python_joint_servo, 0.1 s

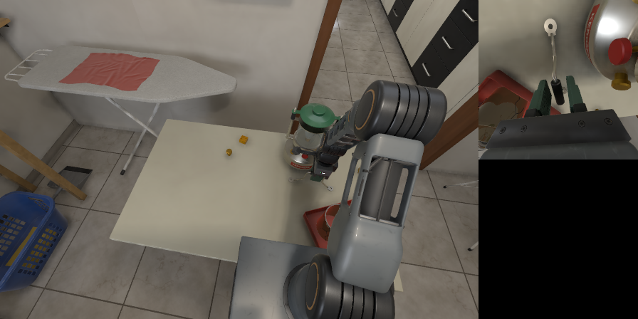R joints 7 44 110 1 26 -93, 479 -49 83, 0 1 -100, 100 -9 0, 29. Torso joints 576. Base. Camera 11 177 812, 56 8 -83, 15 -99 0
arm.servo_j([0.119, 0.773, 1.923, 0.016, 0.449, -1.615])
arm.gripper.move(0.029)
torso.move(0.576)
base.move(0.000, 0.000, 0.000)

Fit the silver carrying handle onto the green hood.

arm.servo_j([0.119, 0.773, 1.923, 0.016, 0.449, -1.614])
arm.gripper.move(0.000)
